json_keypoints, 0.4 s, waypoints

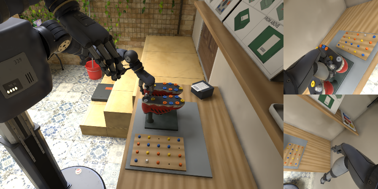R 437 55 613, 0 0 -100, 100 0 0, 96, tips 15 -12 123, 21 106 124, 4 106 125, -13 107 122, -28 104 102. L 377 469 218, 0 0 -100, -100 7 0, 12, tips 15 -28 124, 16 -66 125, 7 -44 74, -10 -40 66, -22 -39 60. Base. Camera 718 -269 843, -35 71 -61, 89 45 0
{"right": {"points": [437.3, 55.0, 733.3, 379.2, 54.9, 613.3, 495.2, 54.9, 613.2], "thumb": [14.9, -12.0, 123.1], "index": [21.1, 105.6, 124.2], "middle": [3.9, 106.3, 125.3], "ring": [-12.6, 106.7, 121.6], "little": [-28.2, 104.4, 102.2]}, "left": {"points": [377.2, 469.6, 338.2, 361.1, 470.5, 218.2, 392.8, 468.1, 218.2], "thumb": [15.0, -28.0, 124.3], "index": [15.5, -65.8, 125.2], "middle": [6.7, -43.8, 74.0], "ring": [-9.9, -40.3, 66.0], "little": [-21.6, -39.2, 59.5]}, "base": [0.0, 0.0, 0.000]}

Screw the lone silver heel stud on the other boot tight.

{"right": {"points": [438.1, 54.8, 732.9, 380.1, 54.8, 612.9, 496.1, 54.8, 612.9]}, "left": {"points": [378.4, 469.6, 338.4, 366.7, 458.3, 218.5, 389.7, 480.3, 218.4], "thumb": [15.2, -28.6, 124.4], "index": [15.5, -65.5, 125.1], "middle": [6.6, -43.9, 74.3], "ring": [-10.0, -40.2, 65.8], "little": [-20.8, -38.7, 59.6]}, "base": [0.0, 0.0, -0.001]}
